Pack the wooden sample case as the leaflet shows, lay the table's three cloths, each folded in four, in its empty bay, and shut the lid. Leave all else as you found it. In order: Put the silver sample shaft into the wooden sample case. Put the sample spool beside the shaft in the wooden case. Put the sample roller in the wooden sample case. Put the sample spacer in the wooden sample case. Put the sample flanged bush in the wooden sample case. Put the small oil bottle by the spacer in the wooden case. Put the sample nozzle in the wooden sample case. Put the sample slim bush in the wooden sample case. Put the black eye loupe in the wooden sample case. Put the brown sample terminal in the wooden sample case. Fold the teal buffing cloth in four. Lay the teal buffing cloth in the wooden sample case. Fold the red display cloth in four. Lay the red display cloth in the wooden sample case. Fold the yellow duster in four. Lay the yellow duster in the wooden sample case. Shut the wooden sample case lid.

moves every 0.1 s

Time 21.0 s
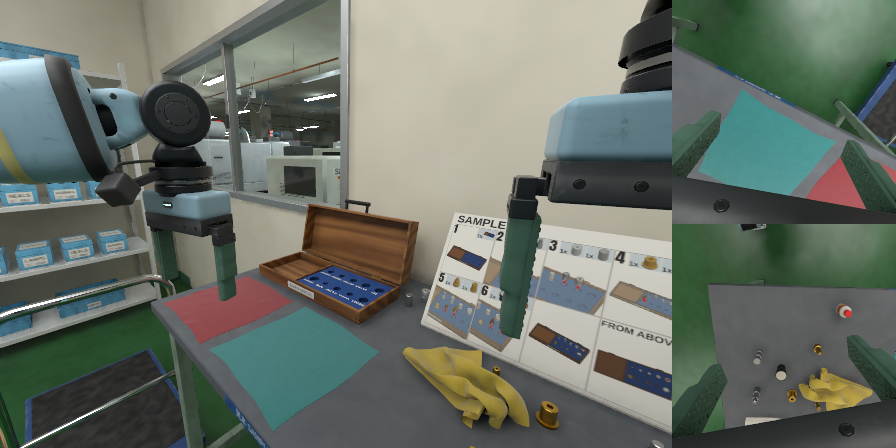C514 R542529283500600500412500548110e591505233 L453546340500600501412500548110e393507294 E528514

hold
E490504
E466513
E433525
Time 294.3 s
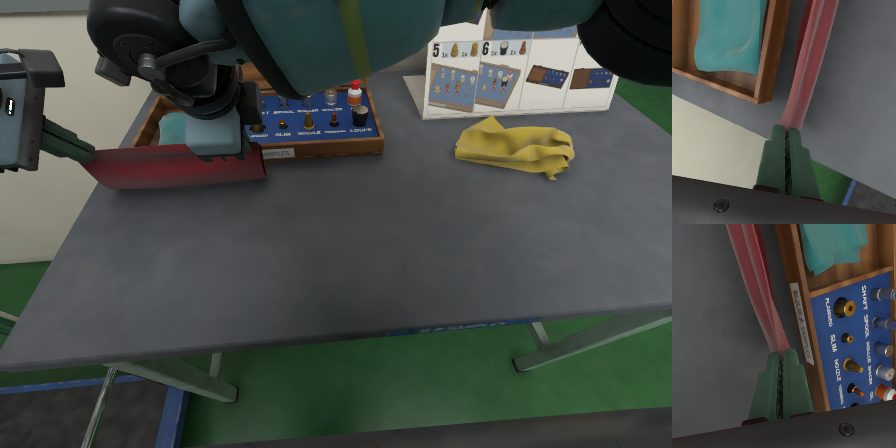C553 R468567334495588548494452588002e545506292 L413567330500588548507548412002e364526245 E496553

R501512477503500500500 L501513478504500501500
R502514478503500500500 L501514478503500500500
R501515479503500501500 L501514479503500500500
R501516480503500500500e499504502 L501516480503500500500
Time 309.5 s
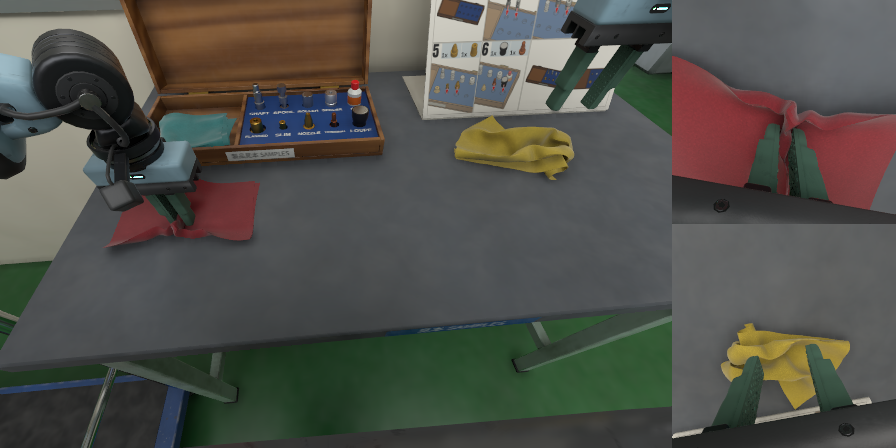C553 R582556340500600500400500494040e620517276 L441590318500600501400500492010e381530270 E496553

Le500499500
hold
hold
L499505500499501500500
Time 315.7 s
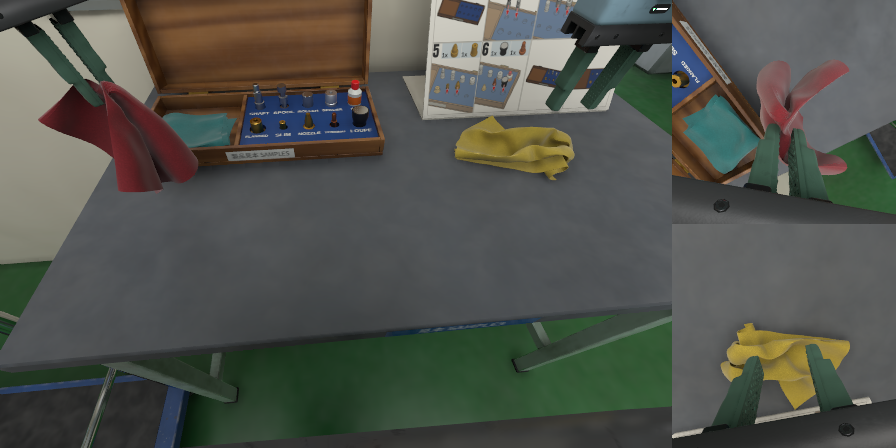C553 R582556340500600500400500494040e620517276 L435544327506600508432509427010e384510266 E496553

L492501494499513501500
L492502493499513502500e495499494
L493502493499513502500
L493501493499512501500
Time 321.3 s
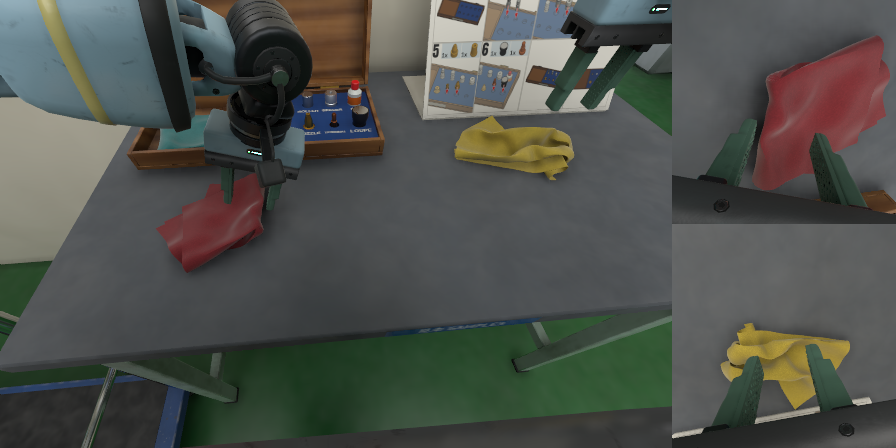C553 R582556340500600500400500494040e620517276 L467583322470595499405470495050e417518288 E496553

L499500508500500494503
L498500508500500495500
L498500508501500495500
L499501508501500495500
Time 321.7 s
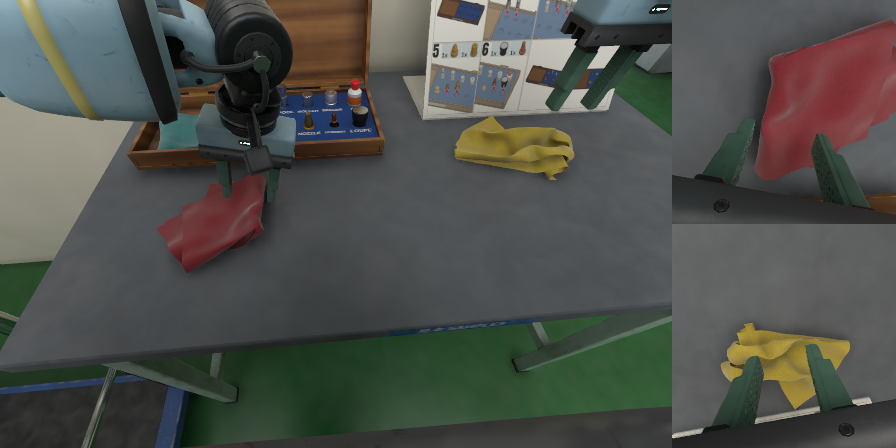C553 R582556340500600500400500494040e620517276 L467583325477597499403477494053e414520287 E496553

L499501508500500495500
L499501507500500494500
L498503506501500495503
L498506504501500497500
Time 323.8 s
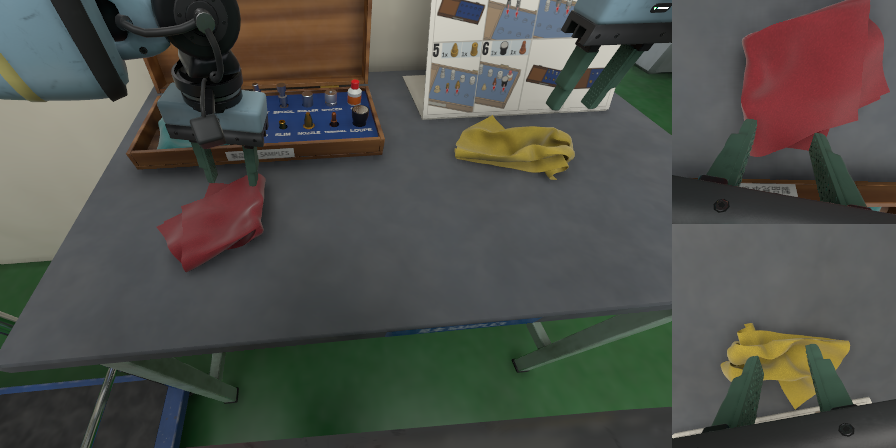C553 R582555340500600500400500494040e620517276 L461577328489599500401489503049e405519284 E496553

L486500495499510496497
L486500495499510496500
L485500495499510496497
L485501494499510496500
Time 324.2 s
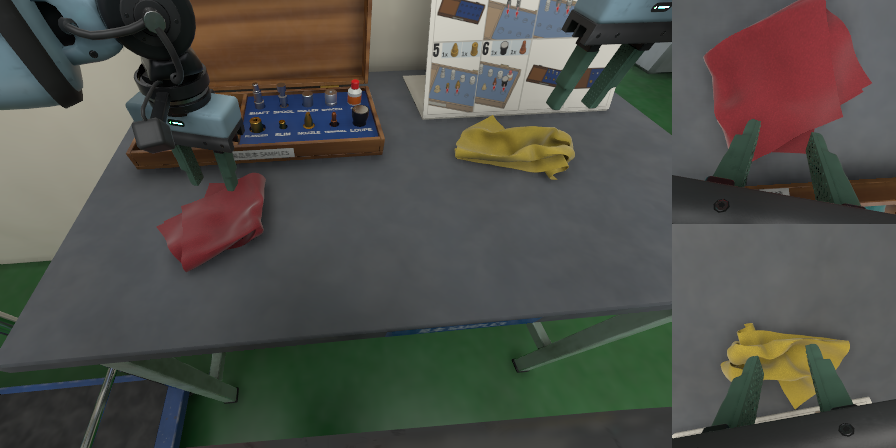C553 R582555340500600500400500494040e620517276 L454577325495600500402495518043e397520280 E496553

L485501494499510496497
L486500494499510496500
L486501495499510495500
L487504495499510496500
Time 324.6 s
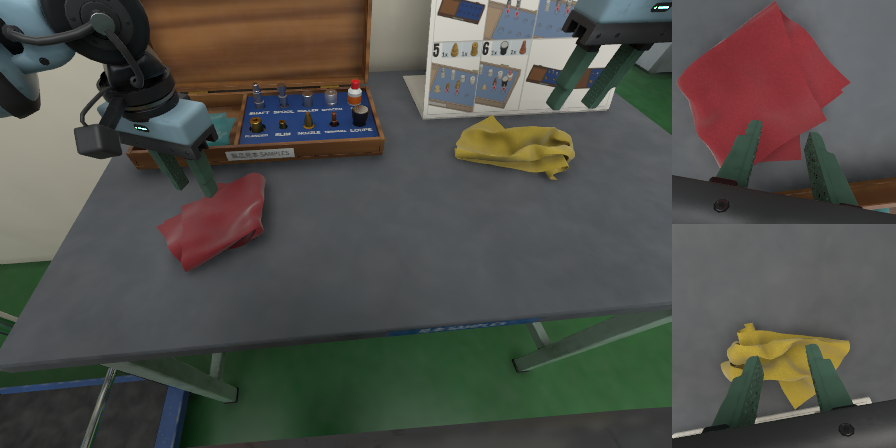C553 R582555340500600500400500494040e620517276 L448578323502600499406502533040e389523275 E496553

L489508496499508497500
L493514497500505498500
L496520498500502499497
L498522500
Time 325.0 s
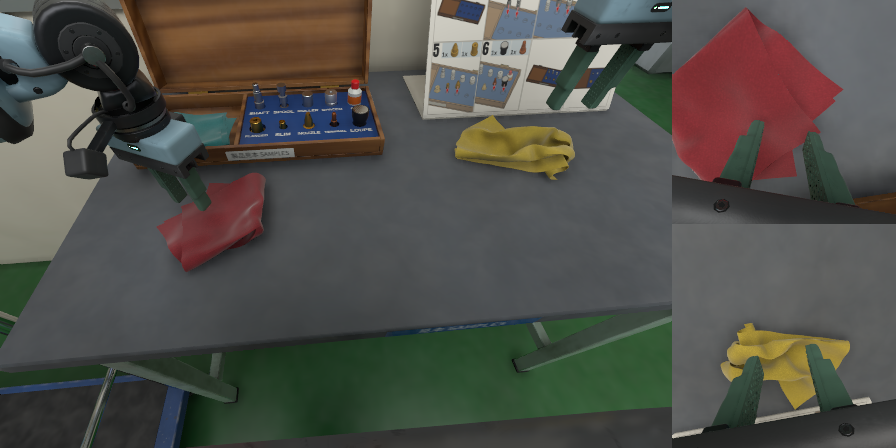C553 R582555340500600500400500494040e620517276 L446583322504600498408504539037e385527273 E496553

L500519500e501505502
L501514500
L500509500
hold
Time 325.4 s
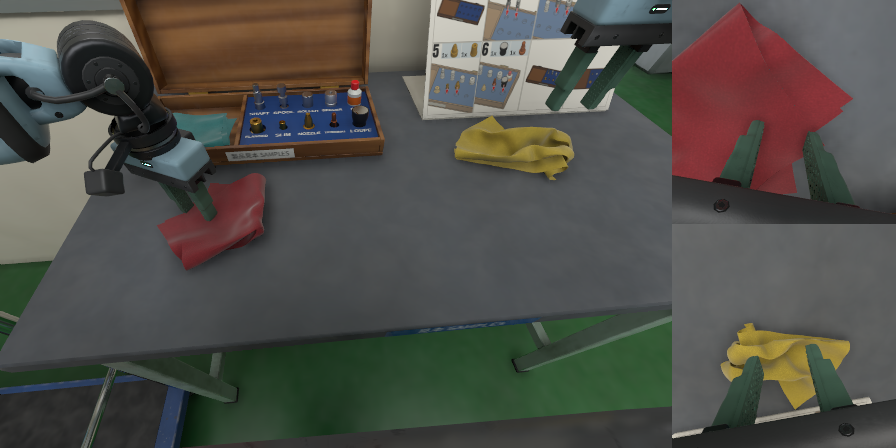C553 R582556340500600500400500494040e620517276 L446589322504600498408504539037e385529274 E496553

L500503500
L500503500
hold
L500503500500500500495
L501503499
L502503499499500500490
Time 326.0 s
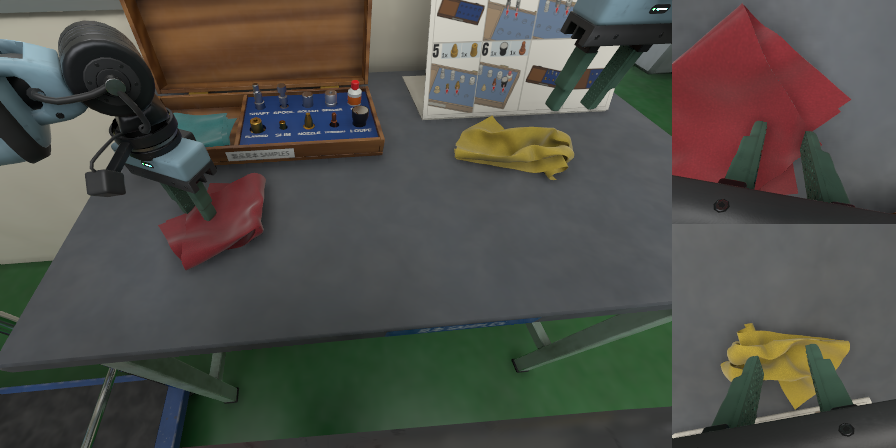C553 R582556340500600500400500494040e620517276 L446589322504600499408504539032e385529274 E496553

L503503498
L503503498500500500492
L504503498
L504503498500500499493
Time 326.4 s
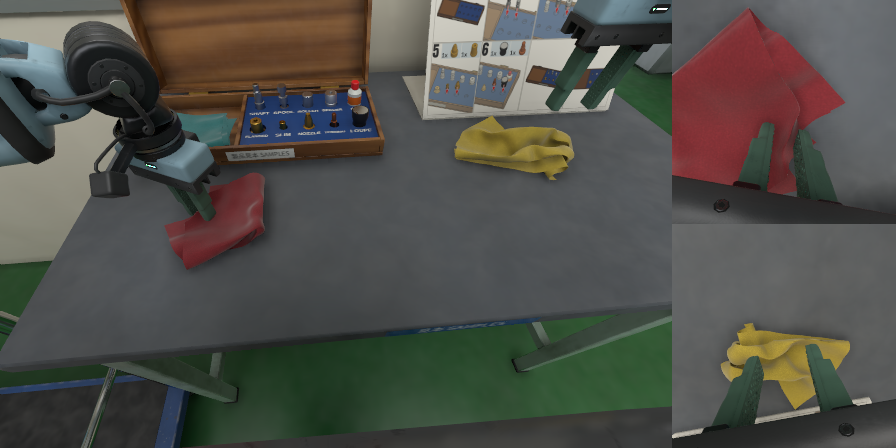C553 R582556340500600500400500494040e620517276 L447589322503600499408504539014e386529274 E496553

L504503498
L503503498499500500495
L503503498
L503503499500500500495
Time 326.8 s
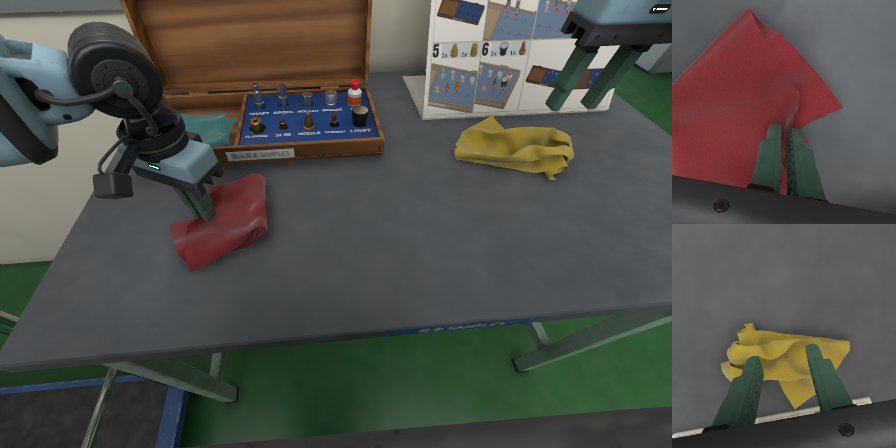C553 R582556340500600500400500494040e620517276 L449589321504600498408504539002e386529275 E496553

L504503498
L504503498
hold
hold
hold
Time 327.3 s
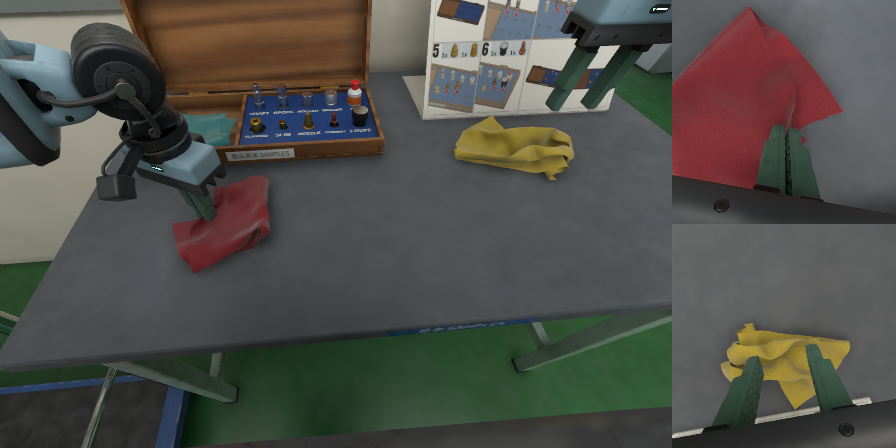C553 R582556340500600500400500494040e620517276 L450589321504600499408504539002e387529275 E496553

R498500499499501501500 L502498499499499500500
R497501499498502501500 L503492499499498500500
R496501498497504502500 L505483500500496501500
R495500496496506504500 L506475500501495501500
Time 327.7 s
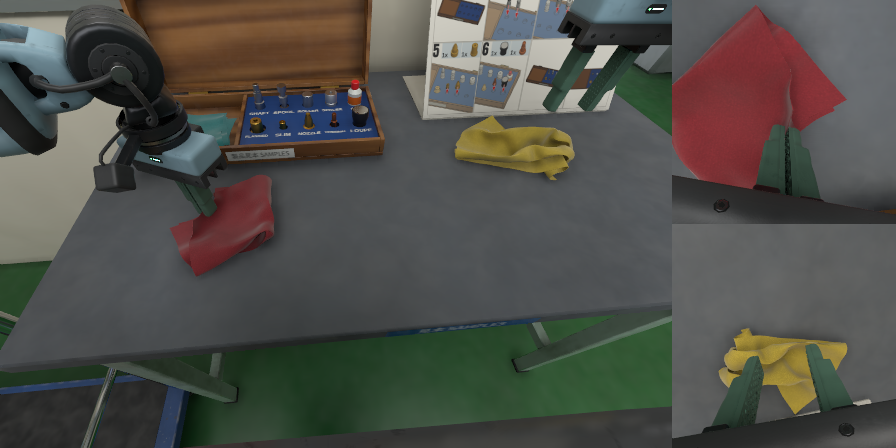C553 R580556339497600496400497499040e619517276 L451585320503600498406504535002e388528275 E496553

R493500495494508506500 L508466499501494501500
R491501494493509506500 L509461499500493502500e510476501
R490501494492510506500 L510460500500492502500
R490501494492510507503 L510462499500491502500
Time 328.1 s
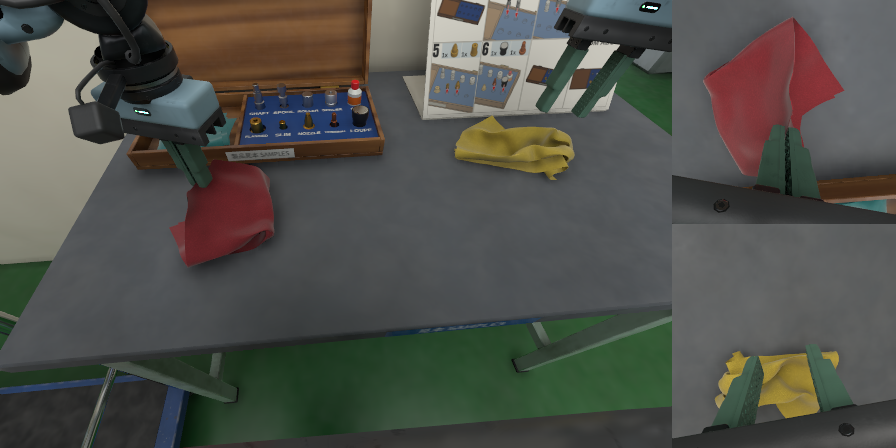C553 R577556337489599488401490511040e618518277 L455570320501600499404502526002e391519276 E496553

R489501494492510507500 L509466499500489500500
R489500494492510507500 L508470499500487499500
R489500494493510507500 L508476499500485498500
R489500494493510507500 L508480498500484498500
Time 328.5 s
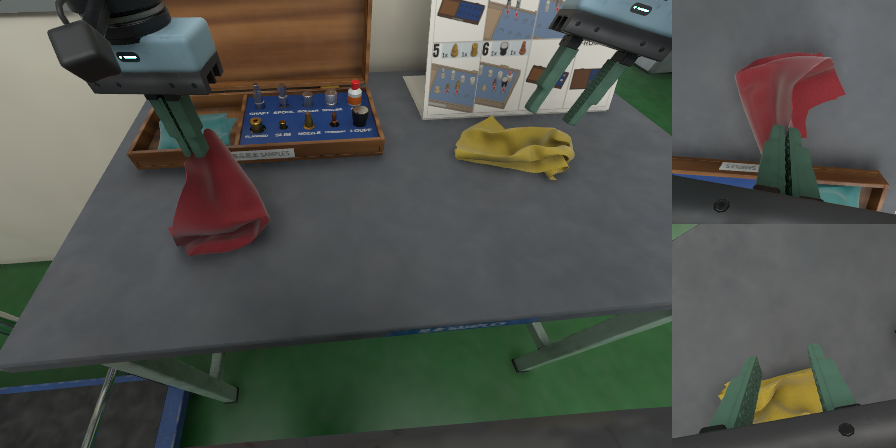C553 R572556334474594479406481529043e618520278 L459556319503600500400503505002e395513276 E496553

R490500494492510507500 L507483499500483497500
R490500495492510507500 L506484499500483497500e502489496
R489500495492510507500e502502498 L506485499500484497500e502487495
R489500495492510507500 L506484498500484497500e502490496
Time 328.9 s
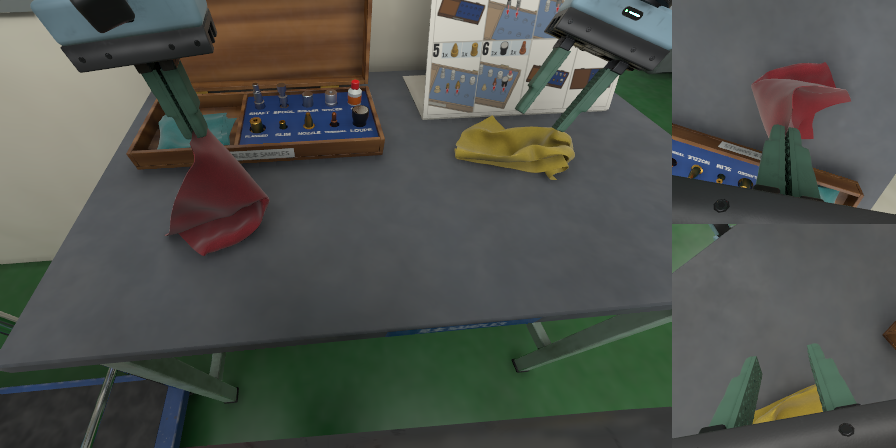C553 R567556332461588473414476546043e619522278 L461549318507600501402507480002e396508274 E496553

R490499495492511507500 L506484498500483497500
R490500495492511507500 L506485499500483497500
R489499495493510507500 L507484499500484497500
R489500495493510507503 L506484499500484497500
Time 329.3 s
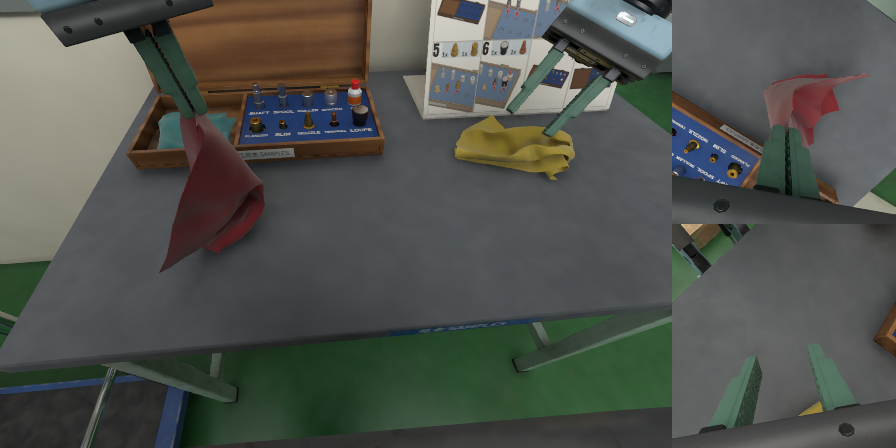C553 R562555329448580470425474561043e621524277 L464542318511599503411511457002e397504273 E496553

R490499495492510507500 L506485499500483497500
R490499496492510507500 L506485499500483497500
R489499496492510507500 L506485499500484497500e502499501
R490500496492510507500 L506484499500484497500e502502503
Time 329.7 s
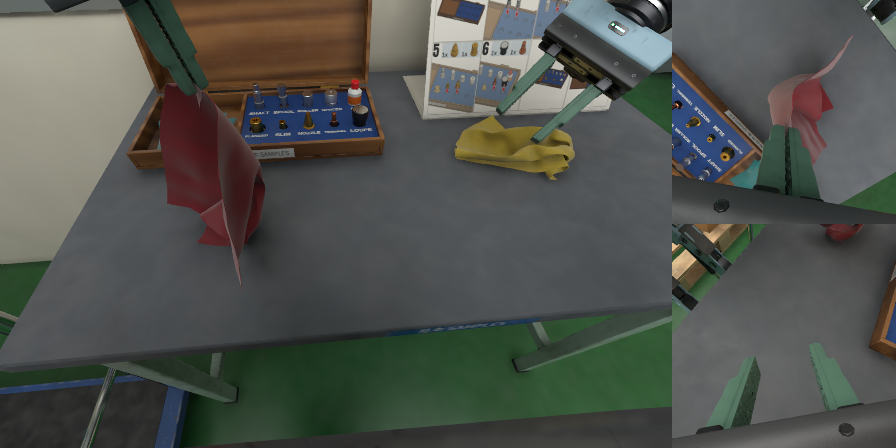C553 R559555328437572470436475573046e623527275 L466536317514599506423515438002e398502272 E496553

R490499496493510507500 L506485499500483497500e503498501
R490499496493510507500 L506485499500483498500e504493498
R490499496492510507500 L506484499500484498500e505495500
R490499496492510507503 L506484499500484497500e504499502
